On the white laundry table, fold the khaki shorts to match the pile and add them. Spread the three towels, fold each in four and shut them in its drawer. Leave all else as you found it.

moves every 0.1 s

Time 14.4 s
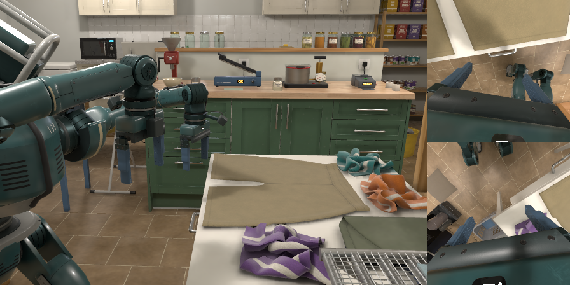C516 R461575448501600501543499590110e409534395 L486601537501600500457500410110e442564596

hold
R500498500 L500498500
R500493500e500493500 L500493500e500493500
R500486500e500485500 L500486500e500485500
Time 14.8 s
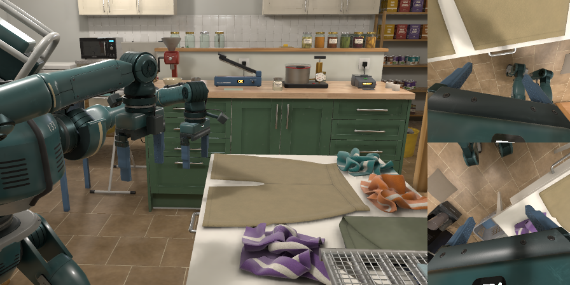C516 R461574448501600501543499590110e409533395 L486600537501600500457500410110e442562596

R500480500e500480500 L500479500e500480500
R500475500e500478501 L500475500e501478499
R500475500e500478501 L500476500e500478500
R500477500e500478501 L500477500e500478500
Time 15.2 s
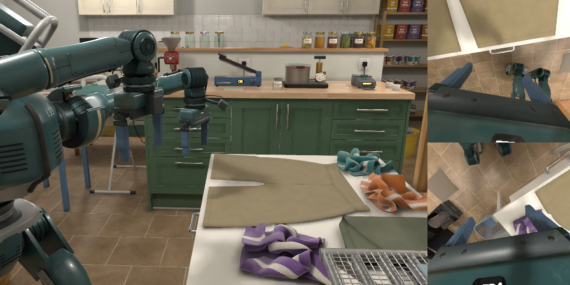C516 R461563448501600501543499590110e409523395 L486590537501600500457501410110e442553596

R500479500e500479500 L500479500e500479500
R500480500e500480500 L500480500e500480500
R500481500e500481500 L500481500e500481500
R500482500e500481500 L500482500e500481500
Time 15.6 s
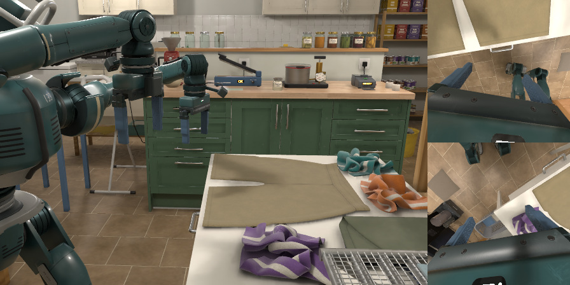C516 R461554448501600501543499590110e409514396 L486580537501600500457500410110e442544596

R500481500e500480500 L500481500e500480500
R500481500e500480500 L500481500e500480500
R500480500e500480500 L500480500e500480500
R500483500e500481499 L500483500e500481500
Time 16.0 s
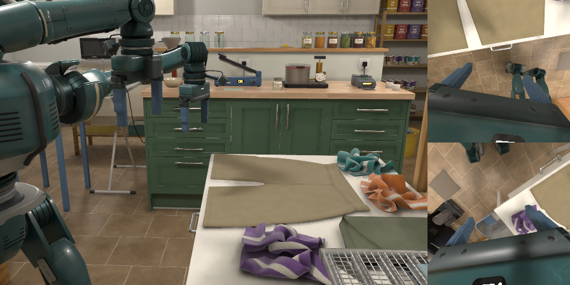C516 R461545448501600501543499590110e409505396 L486572537501600500457500410110e442535596

R500489500e501485498 L500489500e500485501
hold
hold
L500500500
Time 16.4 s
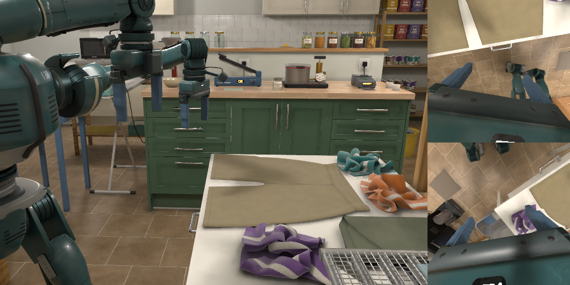C516 R461543448501600501543499590110e409501395 L486569537501600500457500410110e442531597

hold
hold
hold
B500502501
B501505503
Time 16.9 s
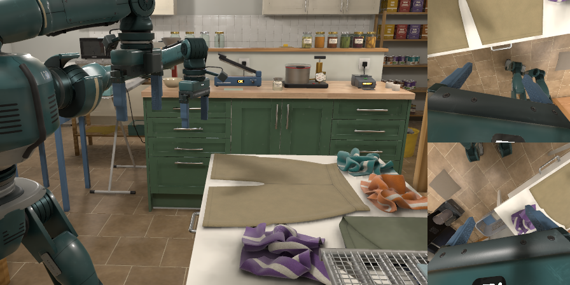C516 R461543448501600501543499590110e409501395 L486569538501600500457501410110e442531597

B502509506
B503513508
B504516509
B504519511
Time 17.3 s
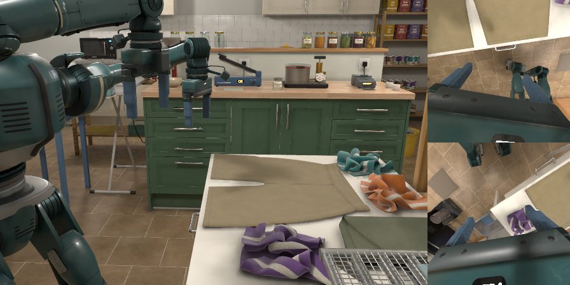C516 R466543455501600501541499591110e415501401 L488569545501600500459501409110e443531603

B504521513
B505524515
B506527517
B506530518
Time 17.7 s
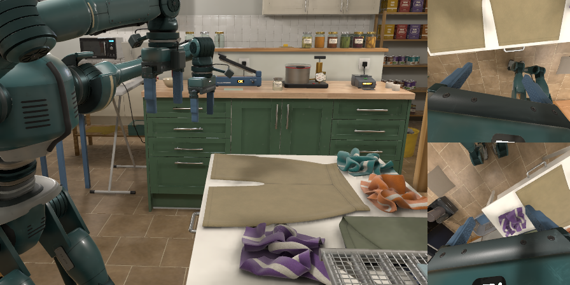C516 R472543466501600501538499593110e425501412 L491569557501600500463501407110e444531615

B507532519
B507533520
B507534521
B507536522
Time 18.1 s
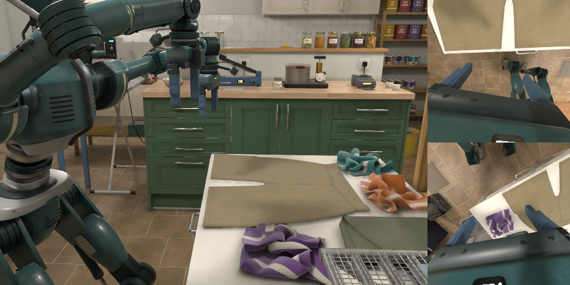C516 R483543487500600501531499595110e439501428 L496569579501600500469500405110e445531632

B508538523
B508538523
B508538523
B507538524
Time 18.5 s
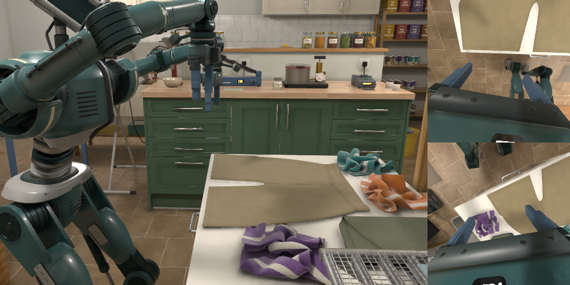C516 R492543506500600501525499597110e453501447 L499569599501600500475500403110e445531651

B507538524
B508537523
B508536522
B507535521
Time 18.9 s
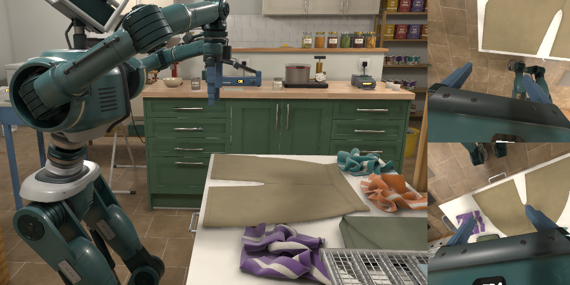C516 R500543529500600501518499598110e465501467 L500569622501600500482500402110e443531670

B507534520
B507532519
B506529518
B505527517
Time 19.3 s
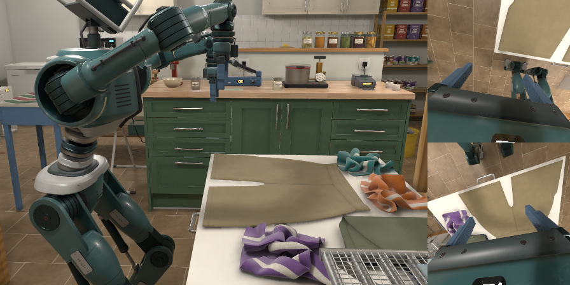C516 R507543552500600501511499599110e475501485 L501569645501600500489500401110e440531686

B505524515
B505522513
B504519511
B503516510
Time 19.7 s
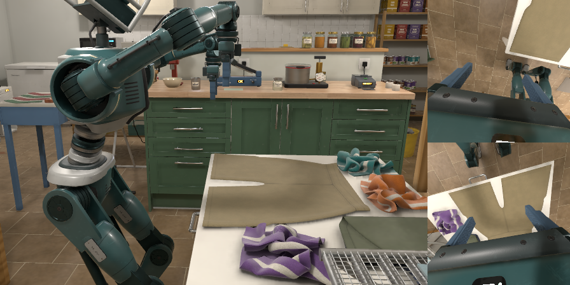C516 R510543566500600501507499600110e481501498 L500569658501600500493500400110e438531697

B503512508
B502509506
B501505503
hold
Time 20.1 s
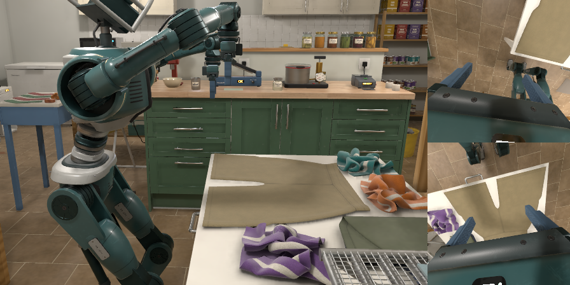C516 R511543572500600501505499600110e483501503 L499569664501600500495500400110e436531702

hold
hold
hold
hold
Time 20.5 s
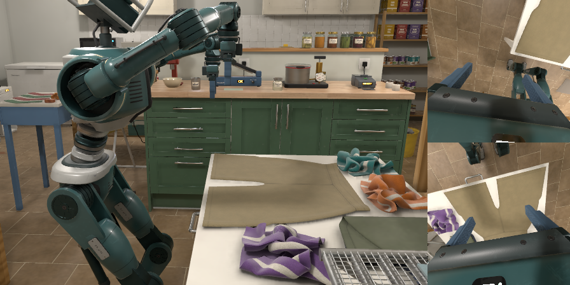C516 R511543572500600501505499600110e483501503 L499569664501600500495500400110e436531702

R505500484500500498500
R510500469500500496500
R511499463500500496500
R511499464499500496500
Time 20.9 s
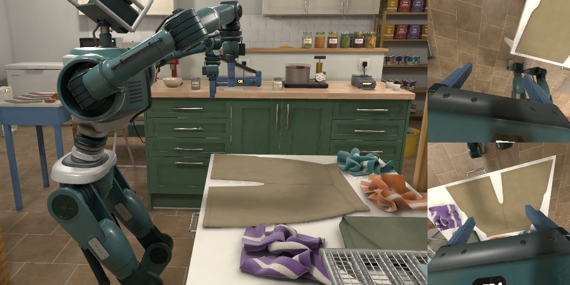C516 R514542561505600501505499600110e482502494 L499569664501600500495500400110e436531702

R511499464499500496500
R511499464499500496500
R511500464500500495500e489502473
R511500465500500495500e488502473
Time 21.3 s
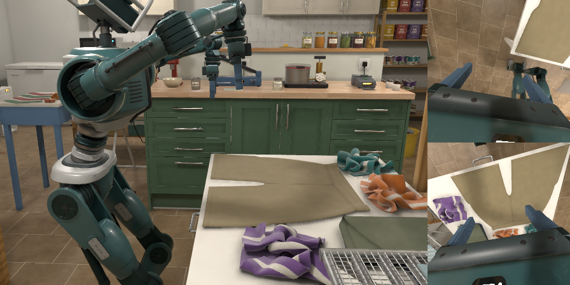C516 R519542545512599500505499600110e478504481 L499569664501600500495500400110e436531702

R511499464499500496500e488504475
R512499464499500496500
R511499465499500496500
R511499464499500495500
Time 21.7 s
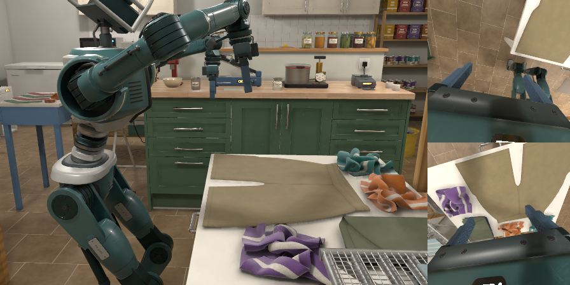C516 R524542531518598500505499600110e473506470 L499569664501600500495500400110e436531702

R511499464500500495500
R511499465500500496500
R511499465499500496500
R511499464499500496500
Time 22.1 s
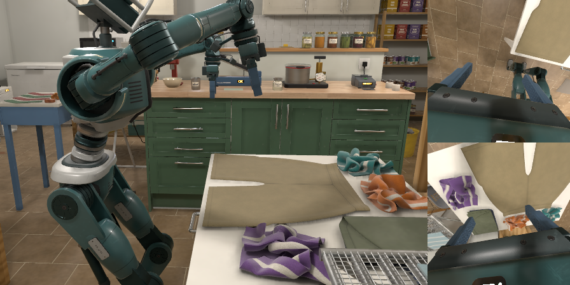C516 R529542513525597499505500600110e467510461 L499569664501600500495500400110e436531702

R511500464500500495500e486505484
R511500464500501495500
R511499464499501495500
R511499465499500496500
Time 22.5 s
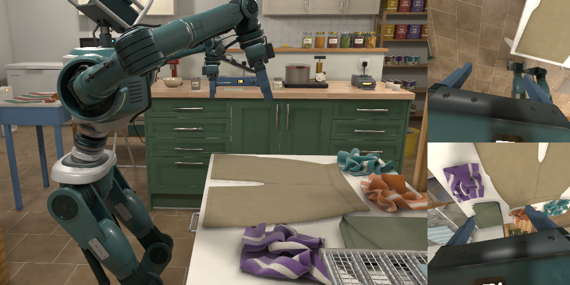C516 R534541497532595499506500600110e461513454 L499569664501600500495500400110e436531702

R511499465499500496500
R510499467500500496500
R506499480500500497500
R502500493
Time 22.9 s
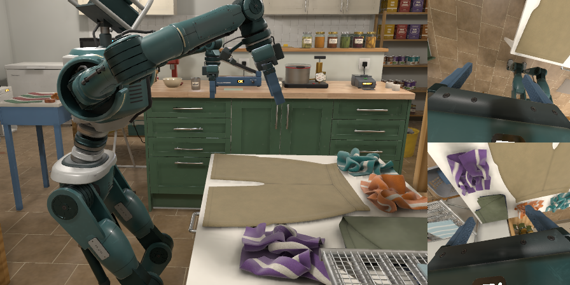C516 R538541484537593498505500600110e457516450 L499569664501600500495501400110e436531702

R501500500
hold
B500499501
B503497510
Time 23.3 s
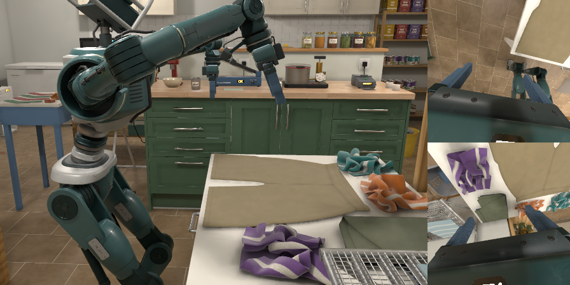C516 R538541484537593498505500600110e457516450 L499569664501600500495500400110e436531702

B507494523
B509492529
B507493522
hold
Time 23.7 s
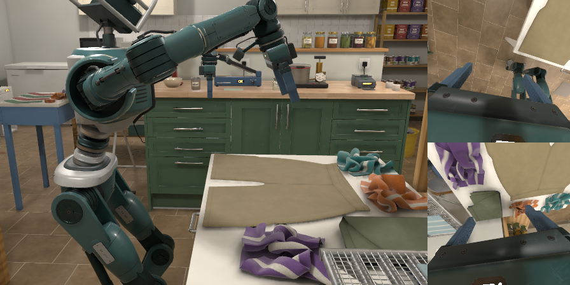C516 R547541490537593501498500600110e469516451 L495569667501600500502500400110e430531701

B500500501
B500500501
B501499504
B502498507
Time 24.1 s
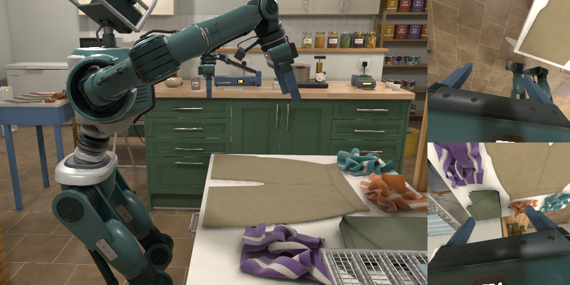C516 R548541491538593501498500600110e470516451 L495569668501600500503500400110e429531700

B503498508
B503497510
B503497511
B504496512
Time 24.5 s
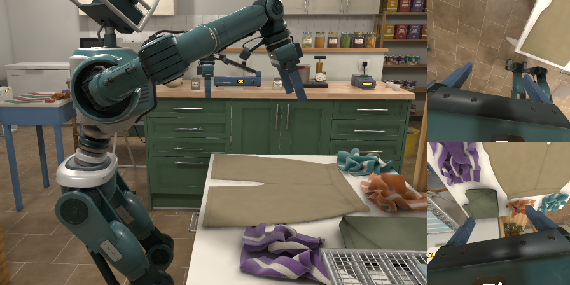C516 R551541494537593502495500600110e474516452 L493569669501600500506500400110e426531700

B504496513
B505496514
B505496515
B505496516
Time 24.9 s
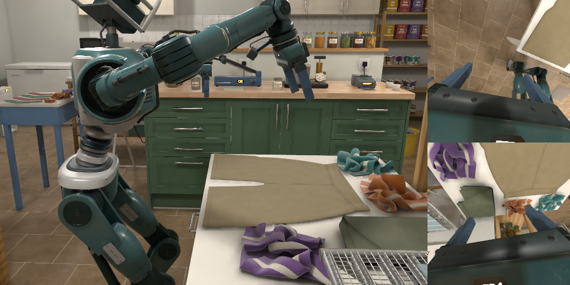C516 R557541499537593504490500600110e481516453 L491569671501600501510500401110e423531699

B505495516
B505495517
B505495517
B505495517
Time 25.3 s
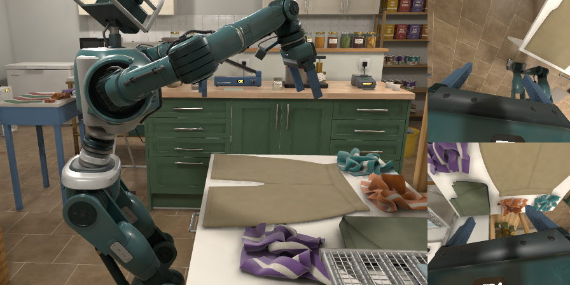C516 R562541503537593505486500599110e489516455 L488569672501600501515500401110e418531697

B505495517
B505495517
B505496516
B505496516
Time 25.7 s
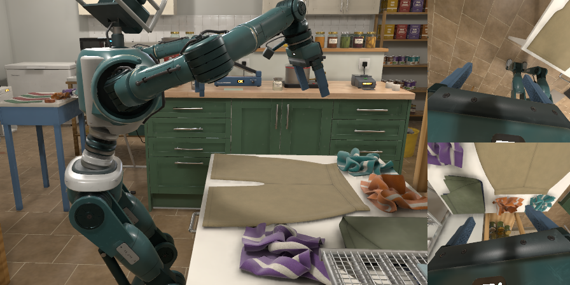C516 R567541510537593507480500598110e497516457 L484569674501600501521500402110e414531695

B505496516
B505496515
B504496513
B503496512
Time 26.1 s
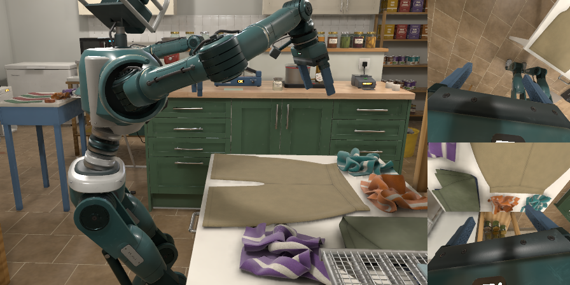C516 R572541515536593509476500597110e505516459 L481569676501600501525500403110e410531694

B503497511
B503497509
B503498508
B502498507
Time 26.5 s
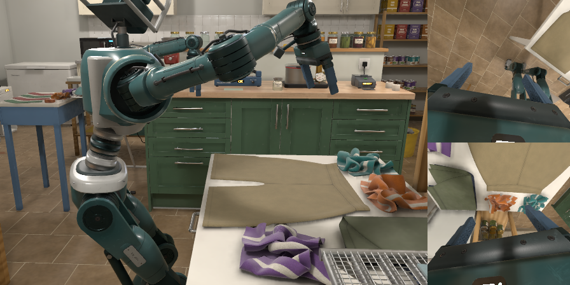C516 R575541519536593510473500596110e509516461 L479569677501600501528500404110e407531692

B501498505
B501499503
hold
hold
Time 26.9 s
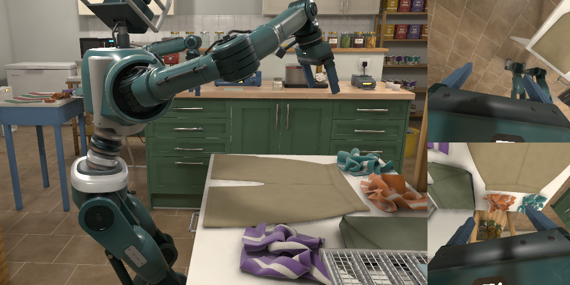C516 R576541521536593511472500596110e511516461 L478569677501600501529501404110e407531692

B500500501
hold
B501499502
B501499503
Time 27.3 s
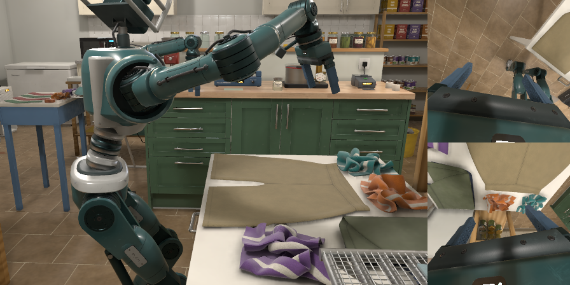C516 R576541521536593511471500596110e511516462 L478569677501600501529500404110e406531692

R500500500 B501499503
B501499503
B501499504
B501499505
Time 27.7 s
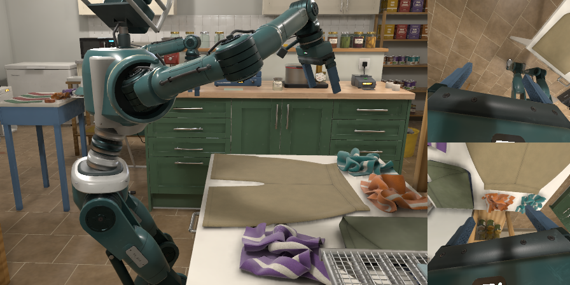C516 R577541523536593511470500596110e513516462 L477569678500600501530500405110e405531691

B502498505
B502498505
B502498506
B502498507
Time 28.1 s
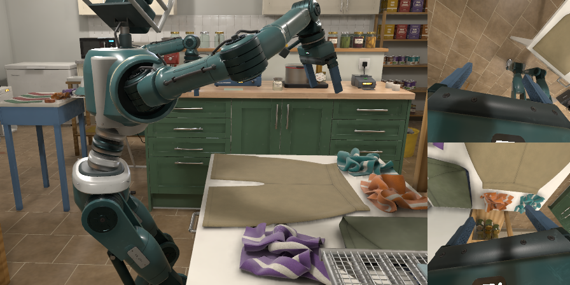C516 R579541525536593512469500595110e515516463 L476569678500600501532501405110e404531690

B502498507
B502498507
B502498507
B502498508
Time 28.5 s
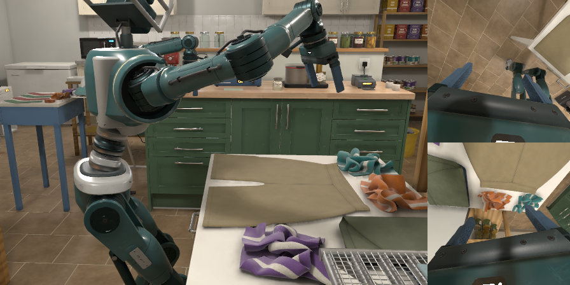C516 R580541527535593512467500594110e519516465 L475569678500600501534500406110e402531689

B502498508
B500500499
B497505486
B496507479
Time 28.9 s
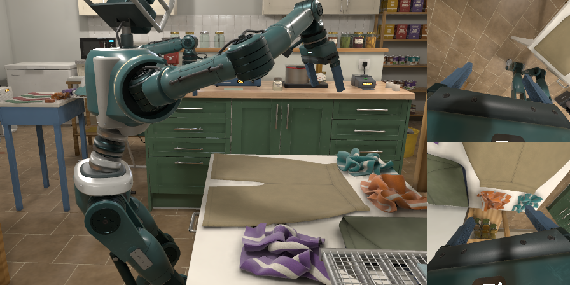C516 R580541527535593512467500594110e518516464 L476569679500600501534500406110e403531690

hold
hold
hold
hold
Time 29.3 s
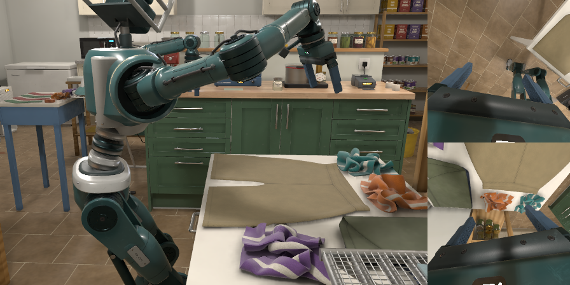C516 R578541524536593512469500595110e515516463 L477569678500600501531501405110e405531691

hold
hold
hold
hold
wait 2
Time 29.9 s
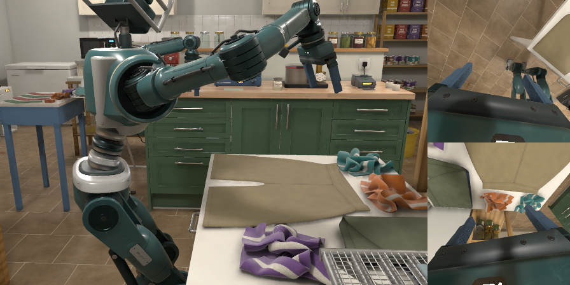C516 R578541524536593511469500595110e515516463 L477569678500600501531500405110e405531691

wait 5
B500500499
B499501495
B497503492
B497503491
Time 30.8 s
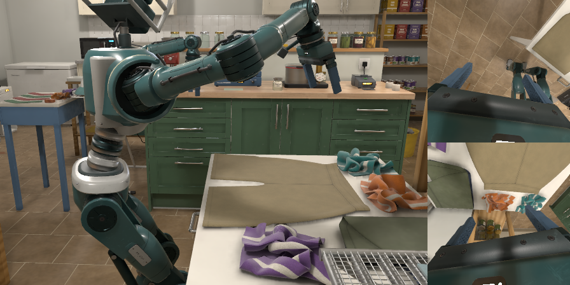C516 R577541522536593511471500596110e513516462 L478569678500600501530501405110e406531691

B500500500
R501503500 L500502500
R501509500e500508500 L501508500e500508500
R499515500e500516500 L500516500e500516500
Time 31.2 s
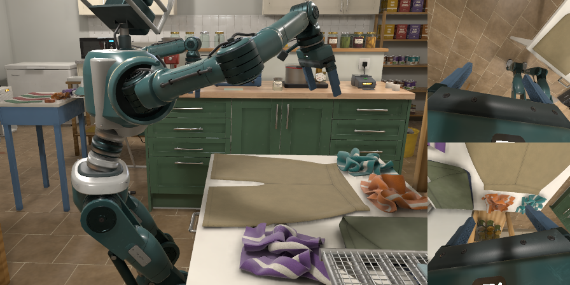C516 R577544522536593511471500596110e513517462 L478572678500600501530501405110e406533691

R499520500e500521500 L500521500e500521500
R501526500e500523499 L500526500e499523500
R501526500e500523499 L500525500e499522500
R500521500e500521500 L500521500e500521500
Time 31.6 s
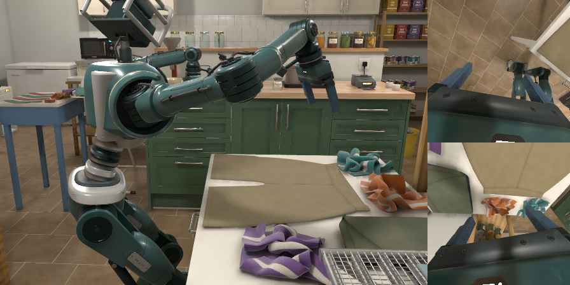C516 R577553522536593511471500596110e513527462 L478581678500600501530501405110e405542691

R500519500e500520500 L500519500e500521500
R500520500e500520500 L500520500e500520500
R500519500e500520500 L500520500e500519500
R500519500e500520500 L500519500e500520500
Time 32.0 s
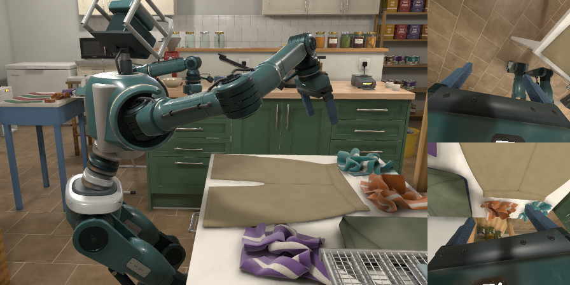C516 R577563522536593511471500596110e513536462 L478591678500600501530501405110e405551691

R500518500e500519500 L500518500e501519500
R500514500e500516501 L500514500e501517500
Re500509502 Le501510500
hold
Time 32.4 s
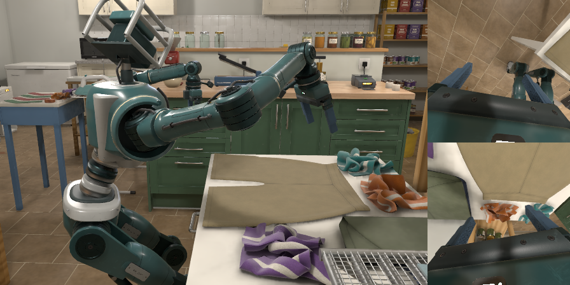C516 R577568522536593511471500596110e513543462 L478596678501600501530500405110e406558691

hold
hold
R500502500
L500501500
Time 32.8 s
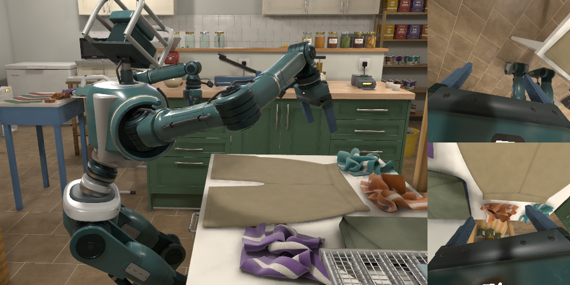C516 R577568522536593511471500596110e513543462 L478596678500600501530500405110e406558691

B502504498
B506511495
B511520491
B514526489
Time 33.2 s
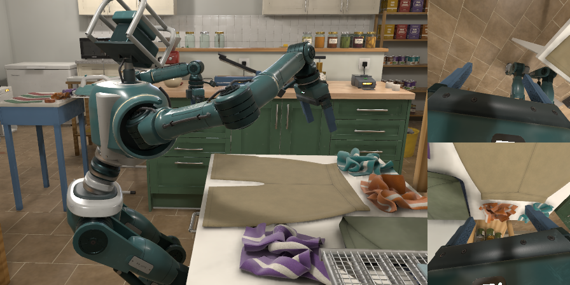C516 R578568526536593510472500596110e512543466 L482596683501600501528501404110e409558697

B515529488
B515528487
B514526488
B511521491
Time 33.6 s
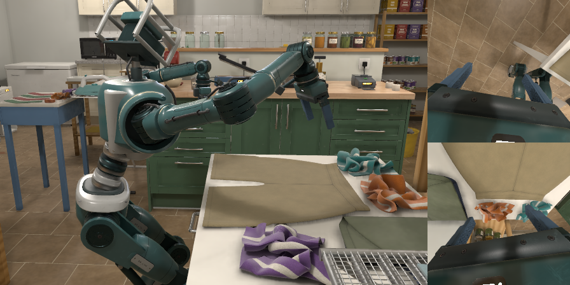C516 R579568533536593509476500597110e511543477 L488596694500600501525500403110e417558711

B507513494
hold
hold
hold
